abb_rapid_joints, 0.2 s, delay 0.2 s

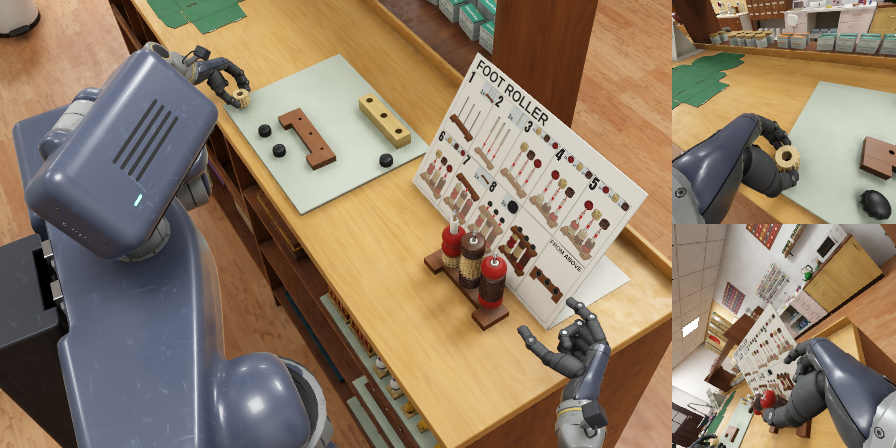R joints 55 23 -49 78 106 -66 4, 521 -118 1022, -10 100 0, 100 10 0, 50, tips 15 3 124, 15 91 125, 6 44 75, -10 40 66, -21 39 60. L joints 91 57 -26 30 66 -65 -29, 299 760 886, 39 -31 -87, -63 -78 0, 35, tips 15 -22 124, 24 -71 125, 6 -72 125, -10 -40 60, -21 -40 55. Torso joints 629. Base. Camera 90 -535 1972, 18 60 -78, 91 -40 -10
T_ROB_R: MoveAbsJ [54.7,23.5,-49.1,78.2,105.7,-65.5,4.3], vmax, fine, tool0;
T_ROB_R: g_MoveTo 49.7;
T_ROB_R: Set_thumb [15.3,2.6,124.3];
T_ROB_R: Set_index [15.5,90.9,125.2];
T_ROB_R: Set_middle [6.1,43.5,74.7];
T_ROB_R: Set_ring [-9.7,40.1,66.4];
T_ROB_R: Set_little [-21.3,39.0,60.1];
T_ROB_L: MoveAbsJ [91.0,56.8,-26.1,30.1,65.5,-65.0,-29.0], vmax, fine, tool0;
T_ROB_L: g_MoveTo 34.5;
T_ROB_L: Set_thumb [15.5,-22.2,124.2];
T_ROB_L: Set_index [23.9,-71.3,125.0];
T_ROB_L: Set_middle [6.4,-72.2,125.0];
T_ROB_L: Set_ring [-9.6,-40.1,59.9];
T_ROB_L: Set_little [-21.2,-39.7,54.6];
Set_torso [629.4];
Set_base [0.0,0.0,0.0];

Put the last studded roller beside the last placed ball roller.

T_ROB_R: MoveAbsJ [54.7,23.5,-49.1,78.1,105.7,-65.6,4.2], vmax, fine, tool0;
T_ROB_R: Set_middle [6.1,43.2,74.7];
T_ROB_R: Set_ring [-9.7,40.1,66.6];
T_ROB_R: Set_little [-20.6,39.2,59.3];
T_ROB_L: MoveAbsJ [93.9,53.4,-28.3,47.5,63.7,-74.3,-20.4], vmax, fine, tool0;
T_ROB_L: g_MoveTo 20.1;
T_ROB_L: Set_thumb [15.9,-35.7,121.6];
T_ROB_L: Set_index [22.9,-64.0,123.6];
T_ROB_L: Set_middle [6.2,-64.9,123.0];
T_ROB_L: Set_ring [-9.5,-41.1,57.4];
T_ROB_L: Set_little [-21.1,-40.6,51.9];
